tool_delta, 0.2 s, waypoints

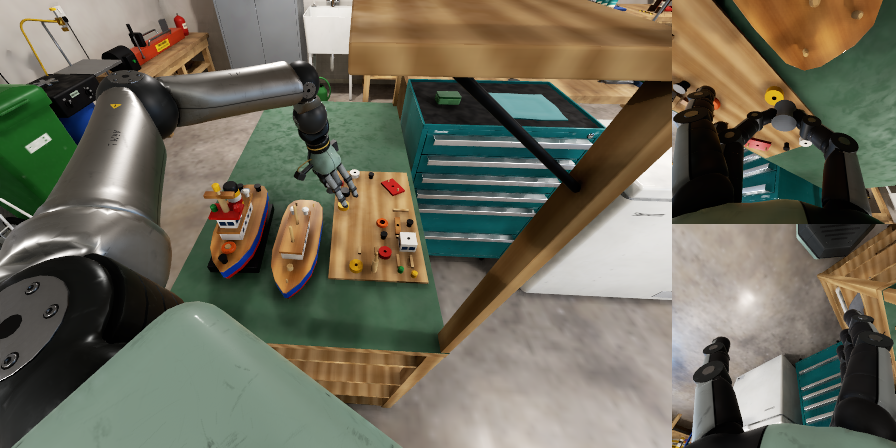R 508 331 -20, -1 100 0, -84 -1 54, 126, tips 0 -75 145, 23 74 147, 0 74 147, -23 74 147. L -16 508 604, 18 98 12, -68 4 73, 14, tips 0 18 145, 23 -82 144, 0 -14 146, -23 -78 145. Base. Head 33 48. Camera 1464, 0 75 66, 100 0 0

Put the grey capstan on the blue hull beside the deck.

R500500500 L524507491497500482486t500490496i500501500m500516493r500499500 B500500500
